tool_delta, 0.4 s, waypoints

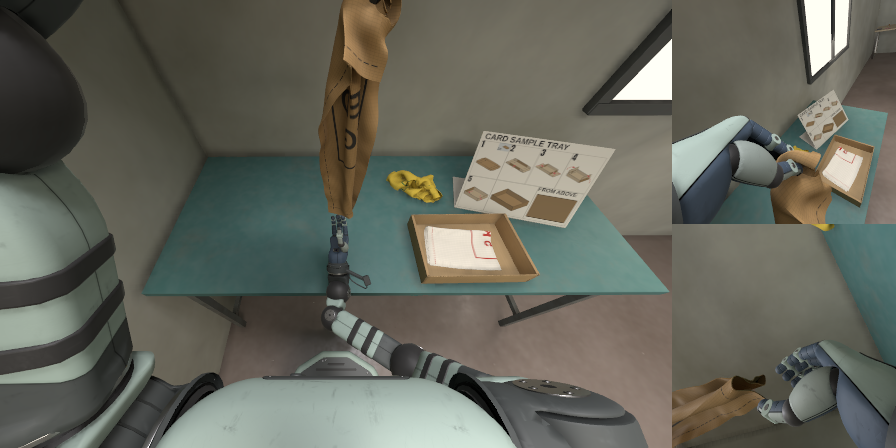R 12 508 354, -10 -96 27, 10 26 96, 36, tips 12 15 104, 17 63 105, 3 64 105, -11 64 102. L 45 58 364, 49 83 -28, -51 1 -86, 0, tips 13 -31 105, 18 -41 105, 3 -42 106, -11 -39 103. Base. Head 0 55. Camera 1548, 0 82 57, 100 0 0

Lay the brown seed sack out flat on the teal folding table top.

R495501509500500500501t500500500i500500500m500500500r500500500 L500500500500500500500t507457470i495527483m502514490r500500499 B500500500
